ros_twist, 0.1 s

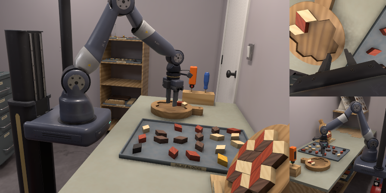R 450 223 83, 0 1 -100, 65 -76 -1, 44. Base. Camera 513 -855 404, -17 95 -27, 98 19 4

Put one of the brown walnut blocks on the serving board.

twist: {linear: {x: -0.017, y: -0.221, z: 0.006}, angular: {x: -0.04, y: 0.02, z: -0.62}}
gripper: {position: 0.044}
cmd_vel: {linear: {x: 0.000, y: 0.000}, angular: {z: 0.00}}
